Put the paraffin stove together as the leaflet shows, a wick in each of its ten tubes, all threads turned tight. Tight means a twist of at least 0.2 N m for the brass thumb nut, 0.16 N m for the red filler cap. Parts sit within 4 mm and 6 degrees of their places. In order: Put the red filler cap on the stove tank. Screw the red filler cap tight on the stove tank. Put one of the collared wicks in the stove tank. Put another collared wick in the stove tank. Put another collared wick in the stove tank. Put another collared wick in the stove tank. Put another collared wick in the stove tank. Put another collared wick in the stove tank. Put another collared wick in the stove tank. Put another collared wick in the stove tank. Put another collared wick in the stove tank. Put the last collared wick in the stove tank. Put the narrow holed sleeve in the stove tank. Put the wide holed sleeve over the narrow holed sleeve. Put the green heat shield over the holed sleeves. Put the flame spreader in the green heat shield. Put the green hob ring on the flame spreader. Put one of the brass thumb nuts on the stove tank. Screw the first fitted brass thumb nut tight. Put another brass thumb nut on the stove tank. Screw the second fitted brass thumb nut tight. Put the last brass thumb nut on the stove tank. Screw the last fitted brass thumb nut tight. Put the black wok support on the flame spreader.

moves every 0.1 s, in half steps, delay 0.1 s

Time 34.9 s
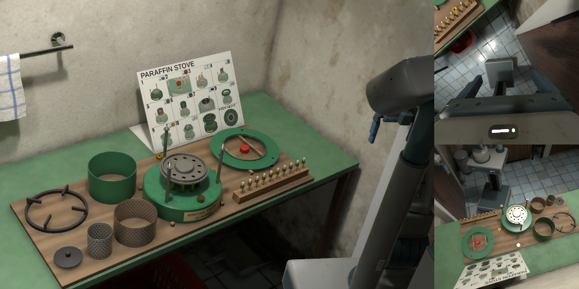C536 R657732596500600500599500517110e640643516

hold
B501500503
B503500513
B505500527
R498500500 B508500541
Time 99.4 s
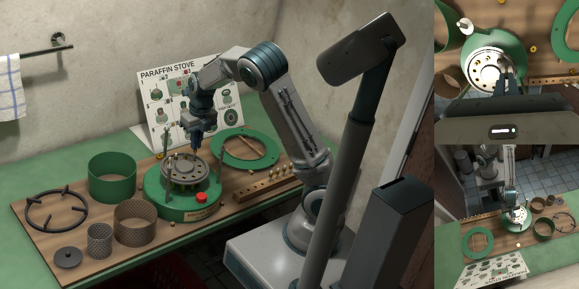C536 R515770614500600499579500561007e547659551

R500536500
R502524500
R500512498
hold
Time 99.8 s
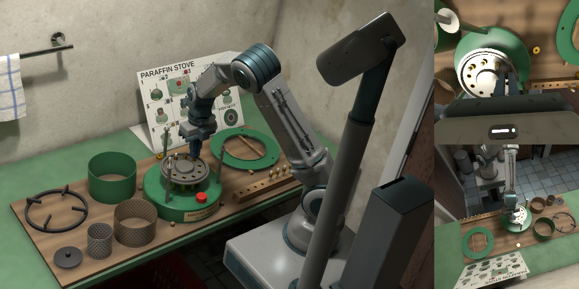C536 R515778614500600499579500561007e544662554

hold
R500502500500500500512
hold
hold
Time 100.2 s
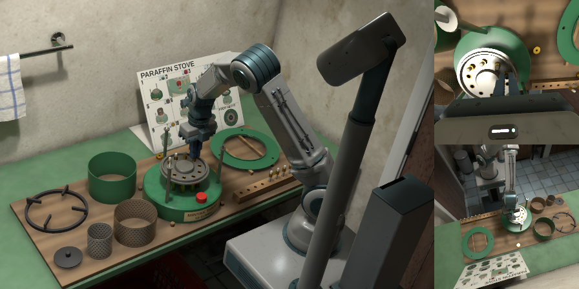C536 R515778614500600499579500561019e544662554

hold
R502484502
R504460501
R527446506
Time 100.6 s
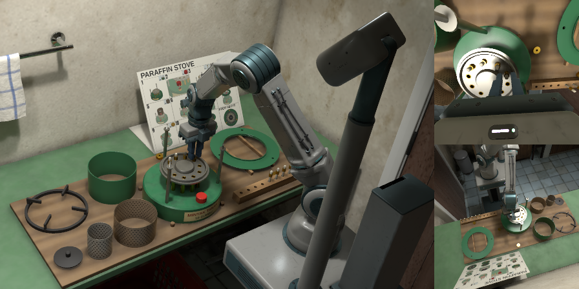C536 R515777614500600499579500561019e544662554

R565450513e545466491
R596470520e549468501
R608494520e546476513
R610514520e540486524
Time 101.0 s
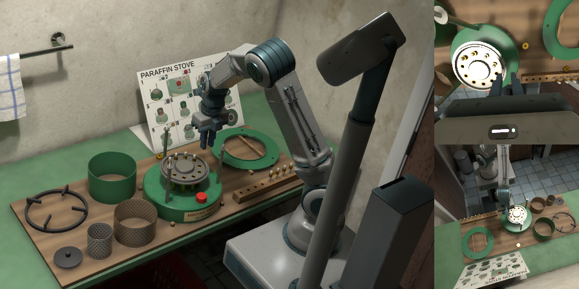C536 R527768616500600500579500561019e553655552

R610526522e533492529
R608532522e526498537
R606536520e522502541
R604542519e519506548
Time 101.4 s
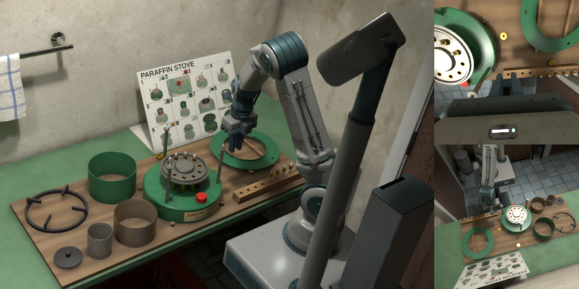C536 R550772621500600500579501561019e560653558

R602546519
R598554520
R593560516
R573564513
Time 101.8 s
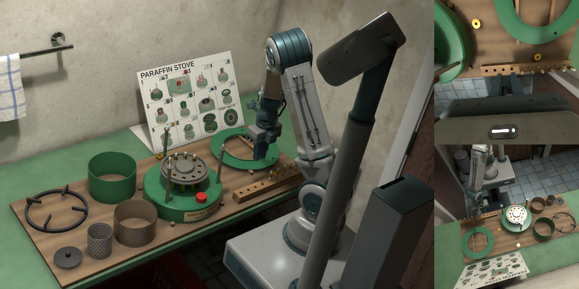C536 R571782625500600499579501561019e565655570

R544560508
R519548503
R506528501
R502512500
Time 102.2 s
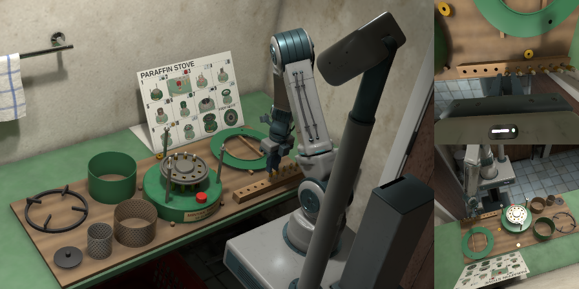C536 R581794627500600499579501561019e568661583

R500504500
R500502500
hold
hold
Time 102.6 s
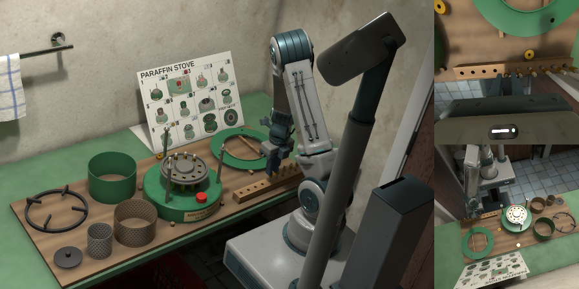C536 R582796627500600500579500561019e569662584

hold
R500500500500500500489
hold
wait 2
R500486500
